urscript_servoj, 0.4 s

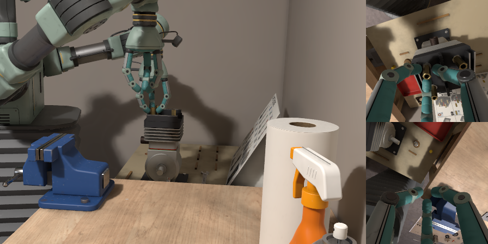R joints 130 45 -100 111 -98 120 -51, 399 -216 349, 0 0 -100, -25 -97 0, 16, tips 0 -16 147, 14 9 147, -14 8 146. L joints 102 13 -81 98 -121 125 133, 444 2 255, 1 1 -100, 0 100 1, 22, tips 0 19 146, 17 -10 147, -16 -10 147. Torso joints 295. Base. Camera 314 -1334 494, 16 97 -21, 99 -16 3
servoj([2.2656, 0.7846, -1.7456, 1.9336, -1.7181, 2.0993, -0.8868]) # right
rq_move(226) # right
set_thumb([0.000, -0.016, 0.147]) # right
set_index([0.014, 0.009, 0.147]) # right
set_middle([-0.014, 0.008, 0.146]) # right
servoj([1.7780, 0.2326, -1.4115, 1.7186, -2.1140, 2.1761, 2.3292]) # left
rq_move(216) # left
set_thumb([0.000, 0.019, 0.146]) # left
set_index([0.017, -0.010, 0.147]) # left
set_middle([-0.016, -0.010, 0.147]) # left
set_torso([0.295])
set_base([0.000, 0.000, 0.0000])

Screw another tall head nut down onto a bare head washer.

servoj([1.7907, 0.2380, -1.4272, 1.7182, -2.0795, 2.1430, 2.1533]) # left
rq_move(235) # left
set_thumb([0.000, 0.014, 0.146]) # left
set_index([0.012, -0.007, 0.147]) # left
set_middle([-0.012, -0.007, 0.147]) # left
set_base([0.000, 0.000, 0.0002])
